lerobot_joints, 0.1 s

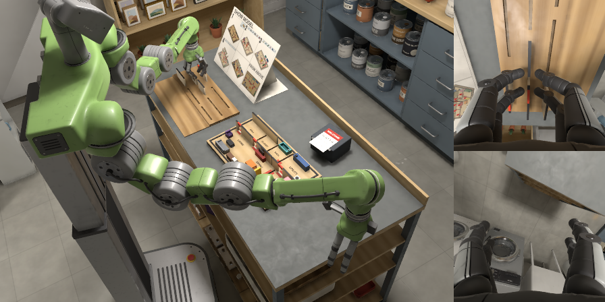R joints 26 52 38 18 128 138 61, 623 -463 300, 0 0 -100, 76 64 0, 126, tips 18 -74 147, 18 74 147, -18 74 147, -18 -74 147. L joints 60 38 32 19 34 -107 -11, 372 696 103, 0 0 -100, -97 -26 0, 16, tips 18 16 146, 18 -16 146, -18 -16 146, -18 16 147. Torso joints 796. Base. Camera 266 -1009 1353, 8 68 -73, 97 -22 -10
{"right_j1.pos": 26.3, "right_j2.pos": 51.6, "right_j3.pos": 38.3, "right_j4.pos": 18.1, "right_j5.pos": 127.9, "right_j6.pos": 137.8, "right_j7.pos": 61.3, "right_grip.pos": 100, "right_thumb_x.pos": 18.4, "right_thumb_y.pos": -73.8, "right_thumb_z.pos": 146.7, "right_index_x.pos": 18.4, "right_index_y.pos": 73.7, "right_index_z.pos": 146.7, "right_middle_x.pos": -18.4, "right_middle_y.pos": 73.7, "right_middle_z.pos": 146.7, "right_ring_x.pos": -18.4, "right_ring_y.pos": -73.7, "right_ring_z.pos": 146.7, "left_j1.pos": 59.9, "left_j2.pos": 37.5, "left_j3.pos": 31.5, "left_j4.pos": 19.0, "left_j5.pos": 34.1, "left_j6.pos": -106.6, "left_j7.pos": -11.0, "left_grip.pos": 13, "left_thumb_x.pos": 18.2, "left_thumb_y.pos": 15.9, "left_thumb_z.pos": 146.2, "left_index_x.pos": 18.4, "left_index_y.pos": -16.2, "left_index_z.pos": 146.3, "left_middle_x.pos": -18.4, "left_middle_y.pos": -16.1, "left_middle_z.pos": 146.2, "left_ring_x.pos": -18.4, "left_ring_y.pos": 16.4, "left_ring_z.pos": 146.8, "t1.pos": 795.8, "forward.pos": 0.0, "left.pos": 0.0, "turn_left.pos": 0.0}

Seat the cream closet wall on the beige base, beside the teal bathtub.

{"right_j1.pos": 26.8, "right_j2.pos": 53.6, "right_j3.pos": 35.3, "right_j4.pos": 18.1, "right_j5.pos": 129.2, "right_j6.pos": 136.3, "right_j7.pos": 61.9, "right_grip.pos": 100, "right_thumb_x.pos": 18.4, "right_thumb_y.pos": -73.8, "right_thumb_z.pos": 146.7, "right_index_x.pos": 18.4, "right_index_y.pos": 73.6, "right_index_z.pos": 146.7, "right_middle_x.pos": -18.4, "right_middle_y.pos": 73.6, "right_middle_z.pos": 146.7, "right_ring_x.pos": -18.4, "right_ring_y.pos": -73.6, "right_ring_z.pos": 146.7, "left_j1.pos": 59.4, "left_j2.pos": 35.5, "left_j3.pos": 33.9, "left_j4.pos": 19.6, "left_j5.pos": 34.4, "left_j6.pos": -107.7, "left_j7.pos": -9.9, "left_grip.pos": 13, "left_thumb_x.pos": 18.2, "left_thumb_y.pos": 15.4, "left_thumb_z.pos": 146.1, "left_index_x.pos": 18.4, "left_index_y.pos": -16.3, "left_index_z.pos": 146.3, "left_middle_x.pos": -18.4, "left_middle_y.pos": -16.4, "left_middle_z.pos": 146.2, "left_ring_x.pos": -18.4, "left_ring_y.pos": 16.2, "left_ring_z.pos": 146.7, "t1.pos": 795.8, "forward.pos": -11.2, "left.pos": 39.5, "turn_left.pos": 0.0}
